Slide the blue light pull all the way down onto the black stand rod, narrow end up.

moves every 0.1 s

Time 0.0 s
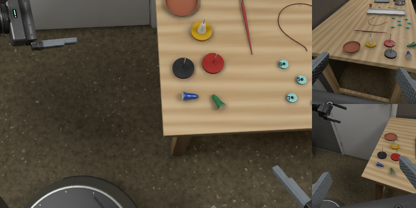C573 R539646263457542580585488552110e568653157 L456671358588537530521526406110e332654343

L500500500500500500490
L506502497499501501500
L515505492498501502480e517494518
L523509488496501504500e529504524
L528512486496502505500e539518522
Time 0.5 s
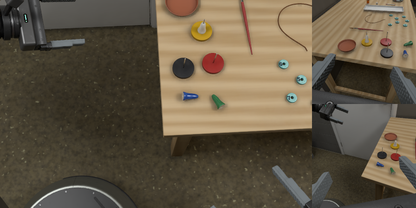C573 R539646263457542580585488552110e568653157 L463674355587541527519523405090e338654349

L530513485495502505500e546525520
L534516483495503505490e554526519
L539520480494503507500
L544524476494503508490
L545526477494503508500
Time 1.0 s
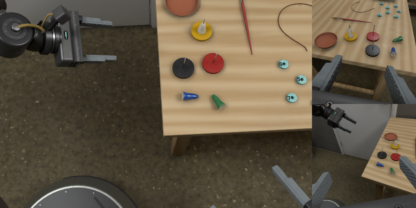C573 R539646263457542580585488552110e568653157 L481683345583552519513516402070e366667358

L544528476494503508490
L543530477493503508500
L541530477493503507490
L541533478494503507500
L541534478494502507500
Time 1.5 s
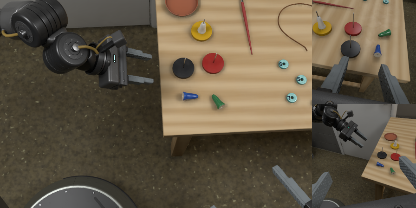C573 R539646263457542580585488552110e568653157 L502699334577564509506507400050e395677356

L540535478494502507500
L535531480495502507500
L527525485496502505500
L517516491498501503500
L507508496
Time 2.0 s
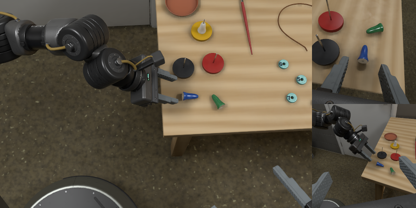C573 R540646263457542580585488552110e568653157 L516711327571571502503500400050e412683349

hold
hold
hold
L504508501
L509515501
L512520500499499500500
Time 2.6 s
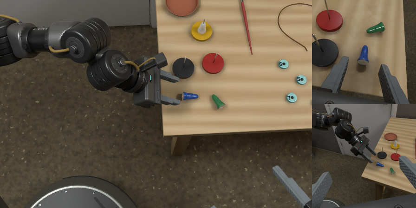C573 R539646263457542580585488552110e568653157 L518714327571571502503500400050e413685348

L512519500
L510518500
L508514501
L506509500
L504506500
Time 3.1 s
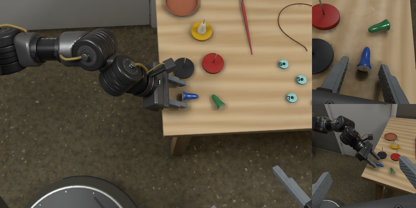C573 R539646263457542580585488552110e568653157 L523722327571571502504499400050e414689344

L502503500
hold
hold
L500500500500500500460
L500500500500500500460
L500500500500500500460
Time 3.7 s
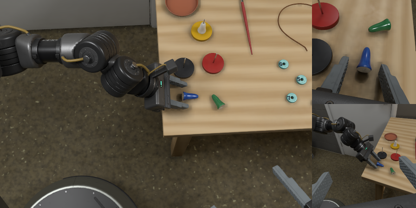C573 R539646263457542580585488552110e568653157 L523723327571571502504500400043e414689343

hold
L499499500500500500464
hold
hold
hold
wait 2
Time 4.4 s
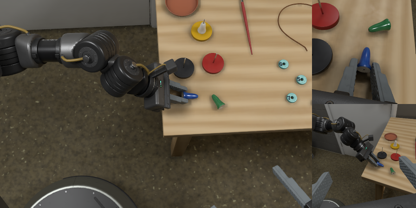C573 R539646263457542580585488552110e568653157 L523723327571571502504500400022e414689344

R498503509498500504489 L500490500500501499500
R497508520496500508479 L500479500501502498500
R495515534494499513500 L500472501502504493500
R495521542491499516484 L500472501504507489500
R493526547490499517500 L499475501505509486500
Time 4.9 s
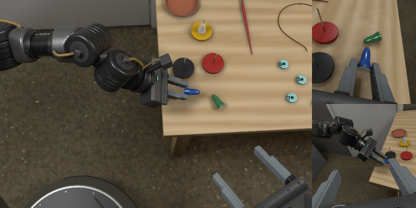C573 R538652276448540575584509553078e569658171 L523712327578563500497503400022e412687346

R493528548489499517489 L499476502505510484500
R493531548488499517500 L498480502505509483500
R493533547488499517490e496505545 L499481502506508483500e474511493
R493536546488500517500e494503543 L498484502506508483500e476512491
R495537545488500516489 L498486503506507484500
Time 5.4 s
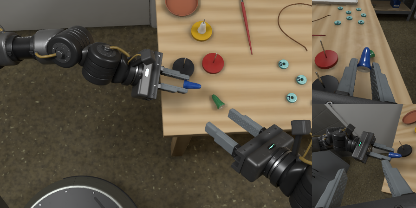C573 R534667297436538567576540551057e567662194 L523703328590543493486514402022e399690345

R495539544487500515500 L498489503507507483500
R495540544487499514500 L498491503507506483500
R495542542488499513500 L497493503507506483500
R495541539488499512500 L497494503506505484500
R496535532490499510500 L498497503505504486500
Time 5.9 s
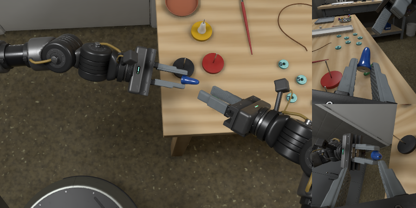C573 R531688320425533556560569540046e560660220 L521699330598516486482531407022e391694341

R497526524492500507500e486482542 L498499502504502490500
R499514513e493488523 L499499501503501494500
R501505505e498495508
hold
hold
